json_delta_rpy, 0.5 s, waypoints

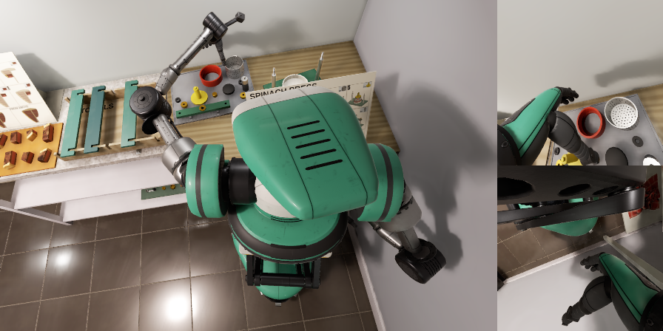R 37 -255 725, -67 -58 -46, 40 23 -89, 96, tips 15 -12 123, 21 106 124, 4 106 125, -13 107 122, -28 104 102. L 642 268 1022, 0 -1 -100, -83 -56 1, 96, tips 15 17 120, 21 -111 121, 4 -112 123, -13 -111 119, -28 -109 99. Base. Camera -177 43 1778, 39 9 -91, 4 -100 -8

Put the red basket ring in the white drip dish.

{"right": {"position": {"x": 0.0, "y": -0.2, "z": -0.1}}, "left": {"position": {"x": 9.5, "y": 49.6, "z": -89.7}, "rotation": {"roll": 0.3, "pitch": 0.2, "yaw": 9.1}, "thumb": {"thumb_x": -0.1, "thumb_y": 0.9, "thumb_z": 0.5}, "index": {"index_x": -0.1, "index_y": 0.2, "index_z": 0.7}, "middle": {"middle_x": 0.1, "middle_y": -0.2, "middle_z": 0.0}, "ring": {"ring_x": -0.1, "ring_y": 0.3, "ring_z": -0.4}, "little": {"little_x": -0.2, "little_y": 0.5, "little_z": 0.1}}}
